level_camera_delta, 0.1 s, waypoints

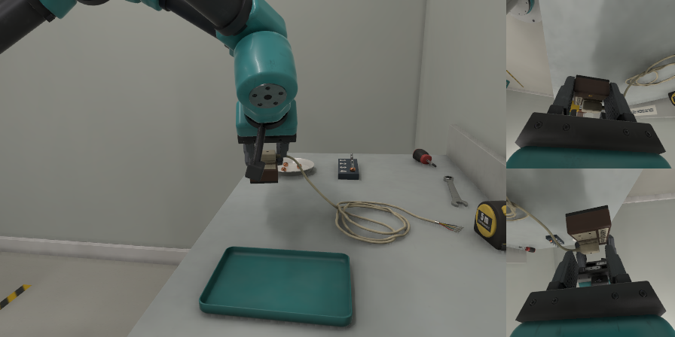R 18 169 680, 2 71 71, -100 -1 3, 46. L 12 206 728, -2 90 -44, 100 1 -3, 50. Camera 319, -1 30 96, 100 4 0

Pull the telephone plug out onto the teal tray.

R500509509500500500500 L500500500501501500490
